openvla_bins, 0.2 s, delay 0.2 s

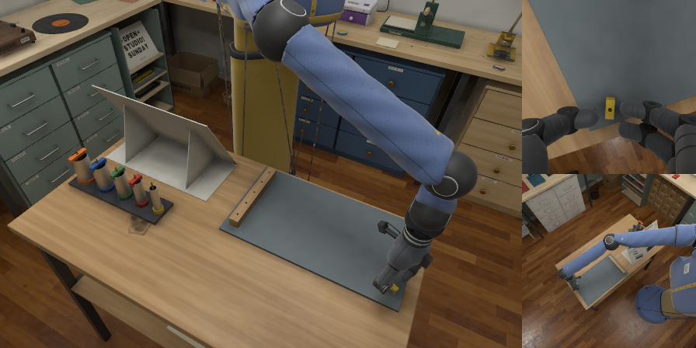R 328 264 901, -2 72 69, 79 -41 45, 25, tips 0 -24 158, 15 23 160, -15 23 160. Base. Camera 853, 3 -72 -70

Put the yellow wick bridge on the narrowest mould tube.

128 134 134 128 128 128 43 128 128 128 128 128 128 128 128 128 128 128 128
